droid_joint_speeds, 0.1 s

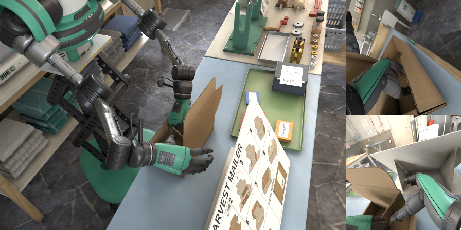R joints 44 -3 45 77 -151 93 172, 594 -292 159, 9 79 -61, 99 -13 -2, 96, tips 17 -15 122, 21 101 126, 4 107 125, -12 107 122, -28 105 102. L joints 51 -1 -61 60 62 -52 -62, 512 -163 19, 33 -8 -94, 14 99 -3, 41, tips 15 -19 125, 21 -75 126, 4 -76 125, -12 -75 121, -27 -78 109. Torso joints 335. Base. Camera 778 -721 784, -32 61 -73, 92 39 -9

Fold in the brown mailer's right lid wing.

[0.01, 0.02, 0.00, -0.02, 0.02, 0.01, -0.02, 0.00, 0.004, 0.009, 0.004, 0.000, 0.000, 0.000, 0.000, 0.000, 0.000, 0.000, 0.000, 0.000, 0.000, 0.000, 0.000, 0.00, 0.00, 0.00, 0.00, 0.00, 0.00, 0.00, 0.53, 0.000, 0.000, 0.000, 0.000, 0.000, 0.000, 0.000, 0.000, 0.000, 0.000, 0.000, 0.000, 0.000, 0.000, 0.000, 0.000, 0.000, 0.000, 0.00]
